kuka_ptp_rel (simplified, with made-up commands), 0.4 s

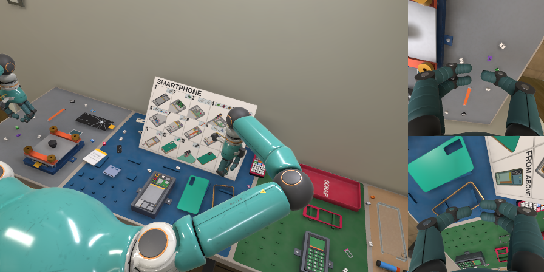R joints 128 80 -96 99 108 -83 59, 529 -278 104, 1 1 -100, 96 -27 1, 13, tips 0 -16 129, 12 15 131, -12 15 130. L joints 107 106 -82 86 105 -89 -75, 461 545 96, -3 1 -100, -17 98 1, 14, tips 0 17 129, 12 -15 131, -12 -15 130. Torso joints 376. Base. Camera -211 -378 881, 74 20 -65, 33 -94 9

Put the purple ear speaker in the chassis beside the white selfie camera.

R: PTP_REL {A1 0.29, A2 2.03, A3 -0.95, A4 -3.47, A5 0.18, A6 -0.84, A7 -4.87}
L: PTP_REL {A1 -6.18, A2 -0.04, A3 -3.17, A4 -4.08, A5 1.47, A6 8.09, A7 -6.38}
L: GRIP(14.1)
